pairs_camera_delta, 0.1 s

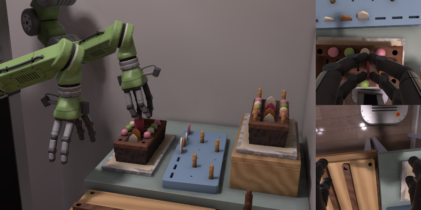R -231 115 1127, 0 95 32, 36 -30 89, 126, tips 18 -74 147, 18 74 147, -18 74 147, -18 -74 147. L -45 28 1286, 25 94 23, -29 30 -91, 0, tips 18 6 146, 18 -7 146, -18 -9 146, -18 9 147. Base. Camera 587, 0 -95 -32

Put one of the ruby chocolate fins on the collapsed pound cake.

L: position x=+0 y=+6 z=+3 rotation rx=+0.3 ry=-0.5 rz=-0.1 thumb thumb_x=+0 thumb_y=-2 thumb_z=-1 index index_x=+0 index_y=+5 index_z=-2 middle middle_x=+0 middle_y=+5 middle_z=-2 ring ring_x=+0 ring_y=-5 ring_z=-2 | base forward=+0 left=+0 turn_left=+0.0
